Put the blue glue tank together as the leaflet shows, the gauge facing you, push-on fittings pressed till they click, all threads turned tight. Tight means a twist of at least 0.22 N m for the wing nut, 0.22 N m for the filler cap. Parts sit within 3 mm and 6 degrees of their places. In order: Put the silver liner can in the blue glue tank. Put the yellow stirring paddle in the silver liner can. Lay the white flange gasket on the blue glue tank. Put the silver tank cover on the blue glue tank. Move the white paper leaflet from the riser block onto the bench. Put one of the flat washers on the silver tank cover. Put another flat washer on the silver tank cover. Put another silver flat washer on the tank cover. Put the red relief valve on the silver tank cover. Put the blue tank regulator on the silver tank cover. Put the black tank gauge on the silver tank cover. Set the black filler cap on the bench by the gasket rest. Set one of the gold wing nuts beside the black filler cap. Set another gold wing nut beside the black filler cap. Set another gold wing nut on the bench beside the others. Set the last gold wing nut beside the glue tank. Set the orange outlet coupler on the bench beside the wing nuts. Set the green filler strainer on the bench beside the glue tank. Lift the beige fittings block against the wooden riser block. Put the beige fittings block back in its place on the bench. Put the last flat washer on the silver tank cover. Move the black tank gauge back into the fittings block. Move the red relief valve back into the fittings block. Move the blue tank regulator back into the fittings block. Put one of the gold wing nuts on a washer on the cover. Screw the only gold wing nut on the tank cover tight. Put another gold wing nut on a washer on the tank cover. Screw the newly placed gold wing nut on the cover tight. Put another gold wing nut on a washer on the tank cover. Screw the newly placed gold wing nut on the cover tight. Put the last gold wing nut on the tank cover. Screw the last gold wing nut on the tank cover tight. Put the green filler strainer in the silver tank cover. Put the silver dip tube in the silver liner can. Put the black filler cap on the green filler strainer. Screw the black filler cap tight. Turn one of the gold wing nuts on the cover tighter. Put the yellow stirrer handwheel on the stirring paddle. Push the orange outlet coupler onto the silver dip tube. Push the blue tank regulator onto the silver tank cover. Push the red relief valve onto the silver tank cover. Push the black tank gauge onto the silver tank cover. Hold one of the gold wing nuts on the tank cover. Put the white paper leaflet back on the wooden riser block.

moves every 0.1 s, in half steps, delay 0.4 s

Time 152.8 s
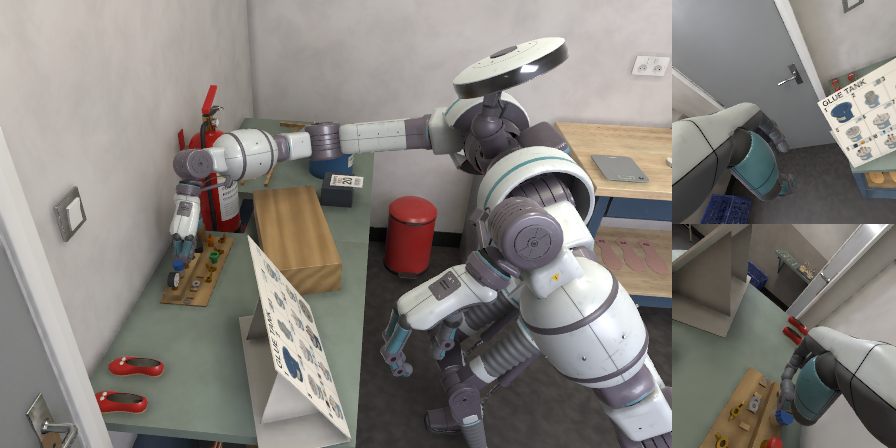C535 R407721536490599499491498400000t524552633i527568636m509554585e497679634 L536654392500600500595500532040t521473653i530412655m506412654e634685380

Rt552538486i499587500m496554568
Rt546551471i506589483m498621544
Rt519555460i511561472m501627504
Rt497543467i510523485m499585473
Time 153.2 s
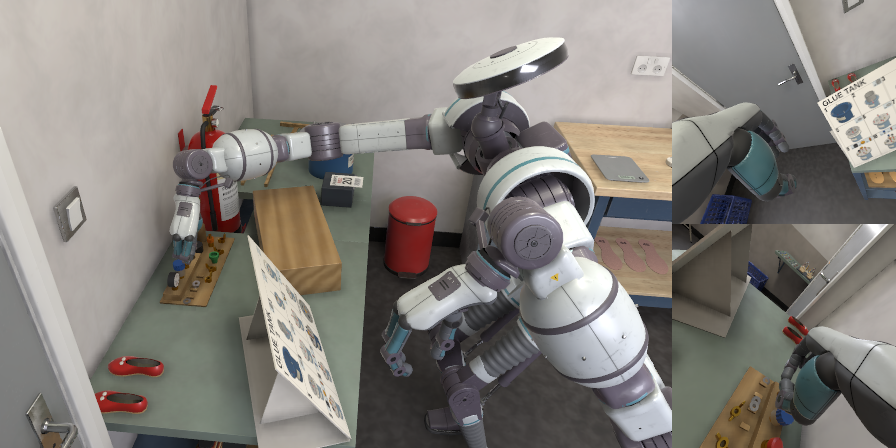C535 R407721536490599499491498400000t526552634i528570637m509554586e497679634 L536654392500600500595500532040t521473653i530412655m506412654e634685380

Rt491525479i506509492m500518489
Rt492507497i499489510m499492506
R500500500t495486510i490454529m498443524
Rt488466517i488414533m500393499
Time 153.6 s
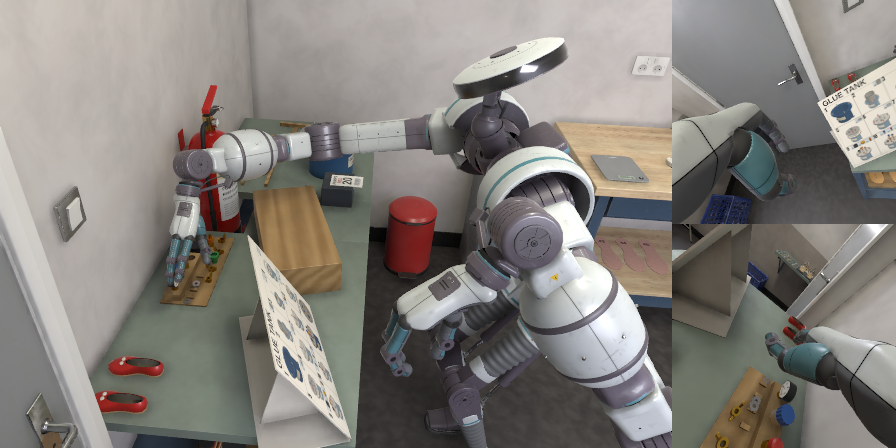C535 R407721536490599499491498400040t584602610i531667630m506658649e497679634 L536654392500600500595500532040t521473653i530412655m506412654e634685380

Rt475449512i493402518m502391461
Rt464445498i499433503m503428443
Rt471460494i502466496m502476459
Rt481477496i501492498
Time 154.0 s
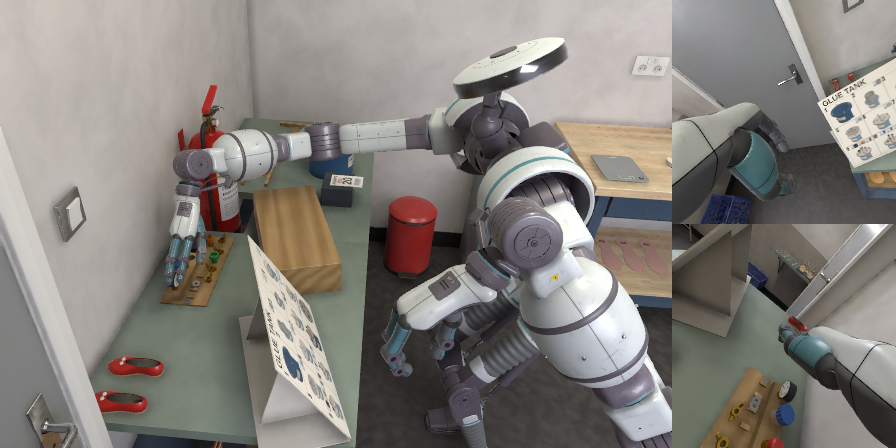C535 R407721536490599499491498400009t571619599i529648645m505650651e497679634 L536654392500600500595500532040t521473653i530412655m506412654e634685380

Rt490495496i500496499m500499493
R500502500503498501500t496498498m500500495
R501514506510492506500t498498498i501495499
R501528511517486511500i500498500
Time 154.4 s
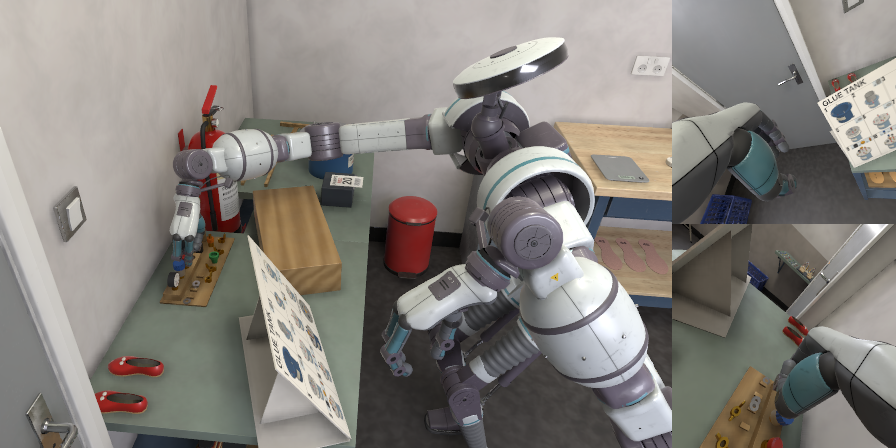C535 R407721536490599499491498400000t537560603i525567656m508555599e497679634 L536654392500600500595500532040t521473653i530412655m506412654e634685380

R502538512521484513500i500498499
R502536512521484513500i500498499
R502524508514490508500
Ri501497499
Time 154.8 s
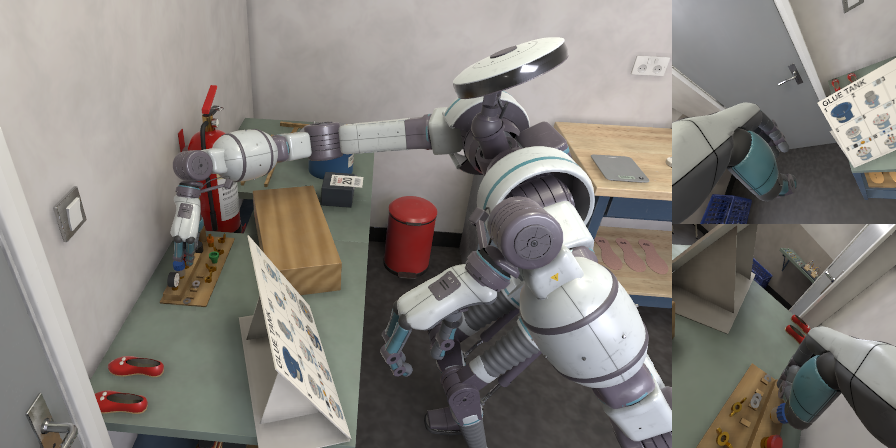C535 R407723537487599503495502400000t531556600i525563655m508555593e496679633 L536654392500600500595500532040t521473653i530412655m506412654e634685380

R500500500501498502500
Ri500497499
R500500500500500500500
R500504500i500499500
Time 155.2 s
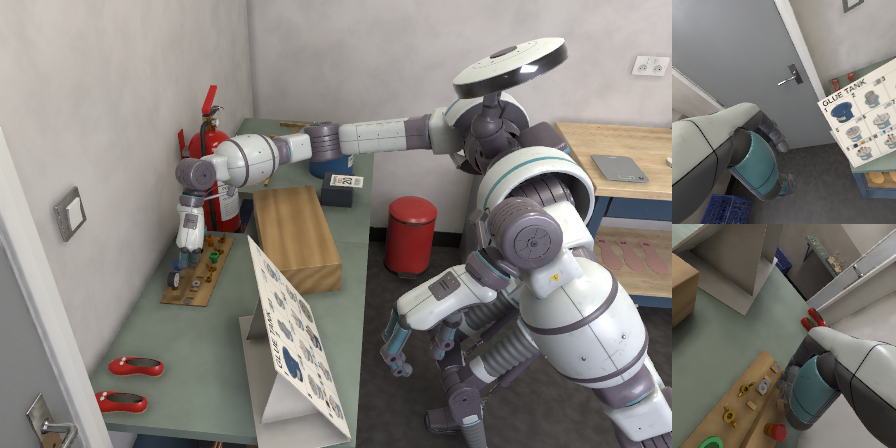C535 R407729539479597513503514401000t530555600i526560654m508555593e496679633 L536654392500600500595500532040t521473653i530412655m506412654e634685380

R500522500
R500542500i500499500
R500548500i500501500e504516498
R500542500500502500500i500501500
R500532500
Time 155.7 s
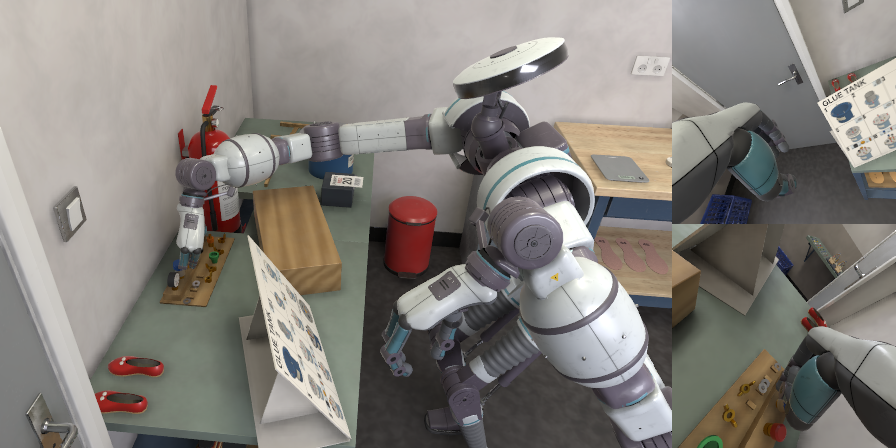C535 R407729539479597513503514401000t530555600i526558653m508555593e496679633 L536654392500600500595500532040t521473653i530412655m506412654e634685380

R503528501i500501500
R500516500
hold
hold
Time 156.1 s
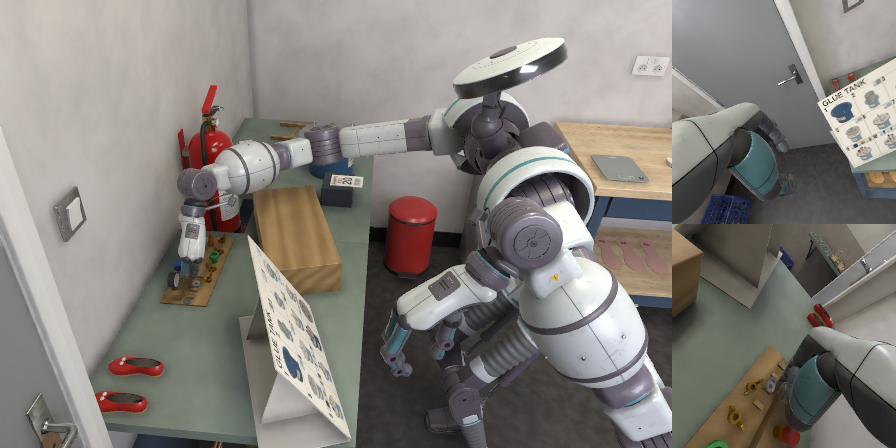C535 R407737539479597513503514401000t530554600i526560654m508555593e497682632 L536654392500600500595500532040t521473653i530412655m506412654e634685380

hold
hold
R500502500
R500504500500498500500
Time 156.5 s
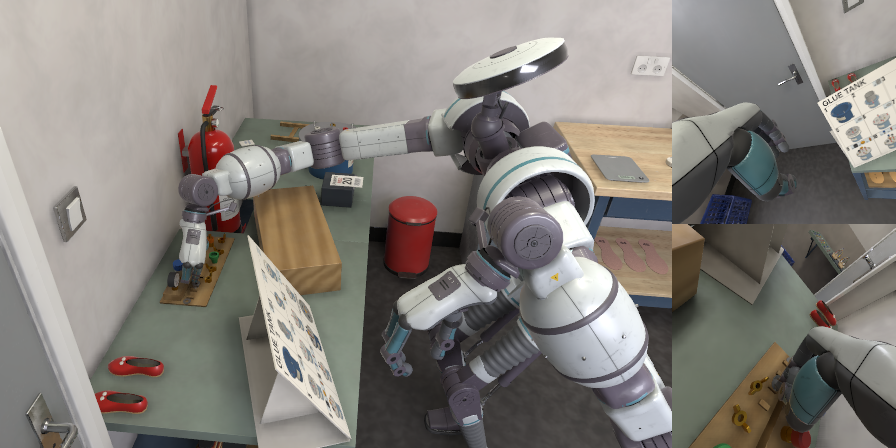C535 R407741539479597513502514401000t530554600i526560654m508555593e497684632 L536654392500600500595500532040t521473653i530412655m506412654e634685380

hold
R500502500
hold
R504502498
R507504496
R511506494500502500500
R511506494
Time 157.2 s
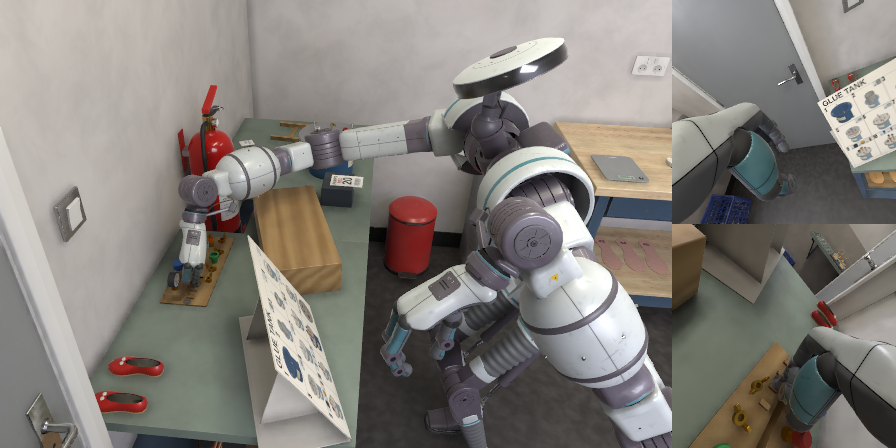C535 R407742539479597513503514401000t530554600i526560654m508555593e498684632 L536654392500600500595500532040t521473653i530412655m506412654e634685380

R512506493i499502501
R512506493
R512506493
R511506494
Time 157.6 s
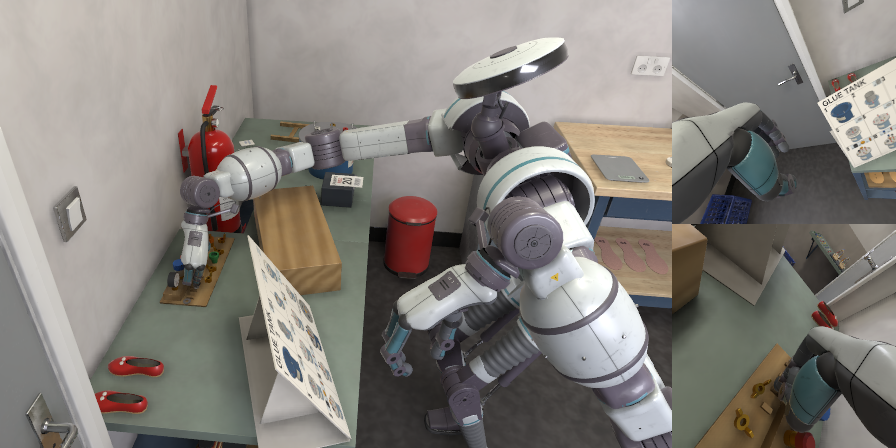C535 R408742538479597513502514401000t530554600i526559653m508555593e498685632 L536654392500600500595500532040t521473653i530412655m506412654e634685380

R511506491
R512506489
R511504487
R512502484
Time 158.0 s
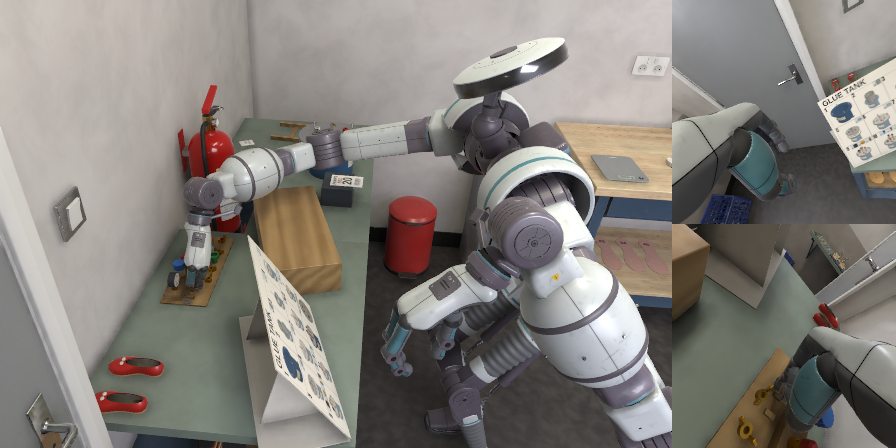C535 R411742537479597513502514401000t530554600i526558653m508555593e498685633 L536654392500600500595500532040t521473653i530412655m506412654e634685380

R511500483i499503501
R512500480
R510500485i500501500
R505500493i500498499
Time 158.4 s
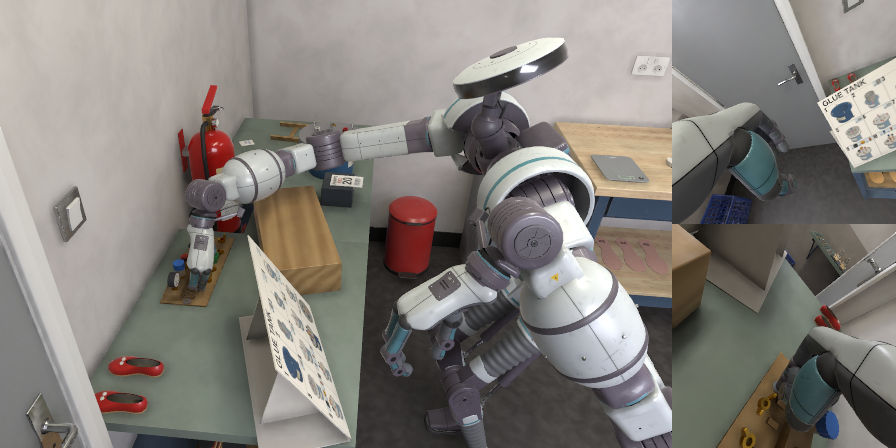C535 R413743535479597513502514401000t530554600i526559653m508555593e499686633 L536654392500600500595500532040t521473653i530412655m506412654e634685380

hold
Ri500498500
Ri500499500
R500486500i500499500
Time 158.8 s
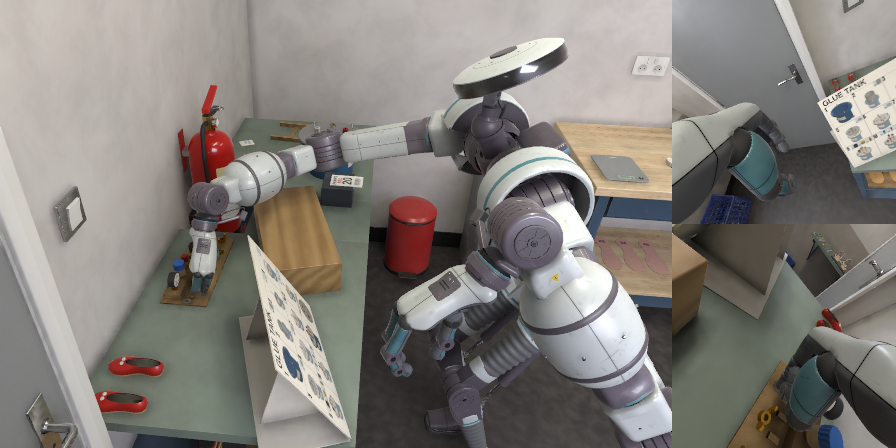C535 R415743531479597513502514401000t530555600i526561654m508555593e498687632 L536654392500600500595500532040t521473653i530412655m506412654e634685380

R500462500i500499500
R500442500
R500438500
R500454500
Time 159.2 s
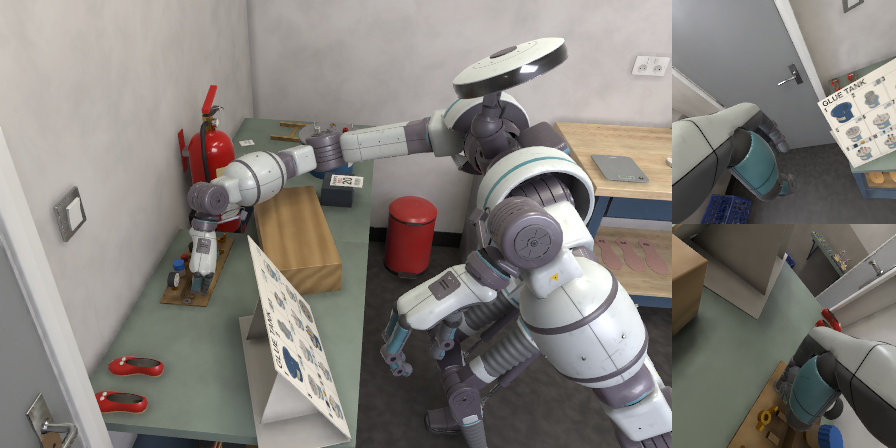C535 R415743532479597513502514401000t530555600i526560654m508555593e498687632 L536654392500600500595500532040t521473653i530412655m506412654e634685380

R500478500
hold
hold
hold
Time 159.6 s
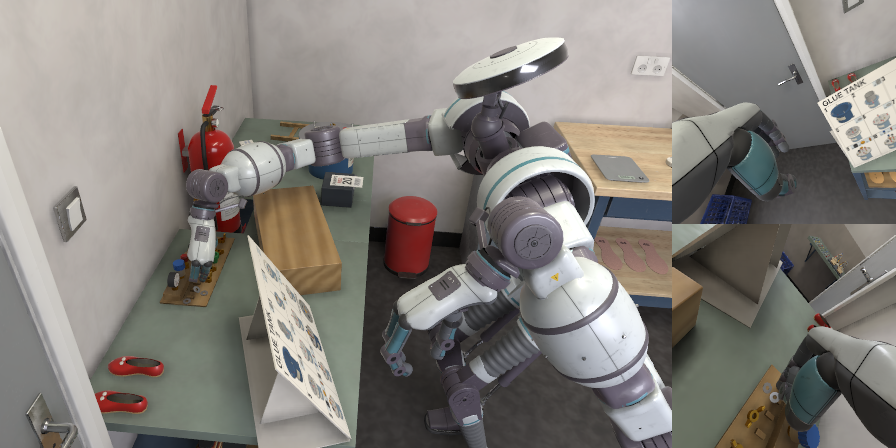C535 R415732532479597513502514401000t530554600i526560654m508555593e497683633 L536654392500600500595500532040t521473653i530412655m506412654e634685380

R489490492500504500500
R476482481500508500500e486480475
R461486467500518500500
R453498460500526500500
R457510464501522502500
